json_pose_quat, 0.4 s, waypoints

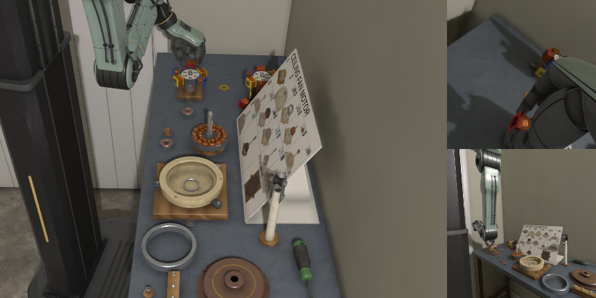R 195 438 70, 2 -2 -100, 99 16 1, 11, tips 20 36 148, 21 78 150, 9 54 76, -13 52 68. Base. Camera 506 -1028 1019, -9 74 -66, 98 17 5
{"arm": {"position": [0.195, 0.438, 0.070], "rotation": [0.012, 0.649, 0.761, -0.001], "gripper": 0.011, "thumb": [0.020, 0.036, 0.148], "index": [0.021, 0.078, 0.150], "middle": [0.009, 0.054, 0.076], "ring": [-0.013, 0.052, 0.068]}, "base": [0.000, 0.000, 0.000]}

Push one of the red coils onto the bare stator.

{"arm": {"position": [0.197, 0.427, 0.070], "gripper": 0.000, "thumb": [0.021, 0.051, 0.144], "index": [0.022, 0.063, 0.146]}}
